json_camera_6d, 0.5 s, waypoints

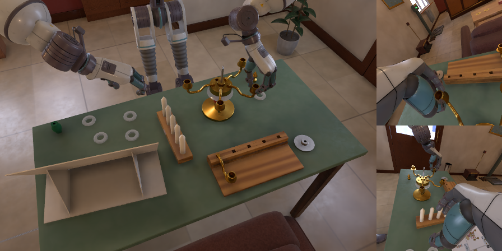R -209 -133 968, 7 33 94, 98 14 -13, 64, tips 22 16 153, 33 100 155, 9 100 154. L 256 -149 1061, -1 63 78, -76 -51 40, 18, tips 21 -37 153, 33 -75 154, 9 -74 154. Base. Camera 941, 0 -62 -79
{"right": {"position": [-0.209, -0.133, 0.968], "rotation": [0.173, -0.935, 0.310, 0.982, 0.140, -0.126], "gripper": 0.064, "thumb": [0.022, 0.016, 0.153], "index": [0.033, 0.100, 0.155], "middle": [0.009, 0.100, 0.154]}, "left": {"position": [0.256, -0.149, 1.061], "rotation": [-0.646, 0.588, -0.487, -0.763, -0.510, 0.397], "gripper": 0.018, "thumb": [0.021, -0.037, 0.153], "index": [0.033, -0.075, 0.154], "middle": [0.009, -0.074, 0.154]}, "base": [0.000, 0.000, 0.000]}

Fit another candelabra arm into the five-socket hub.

{"right": {"position": [-0.209, -0.134, 0.968], "rotation": [0.173, -0.935, 0.310, 0.982, 0.140, -0.126], "gripper": 0.063, "thumb": [0.022, 0.016, 0.154], "index": [0.033, 0.100, 0.155], "middle": [0.009, 0.100, 0.154]}, "left": {"position": [0.256, -0.149, 1.060], "rotation": [-0.646, 0.588, -0.487, -0.763, -0.511, 0.396], "gripper": 0.021, "thumb": [0.021, -0.035, 0.153], "index": [0.033, -0.077, 0.155], "middle": [0.009, -0.076, 0.154]}, "base": [0.000, 0.000, 0.000]}
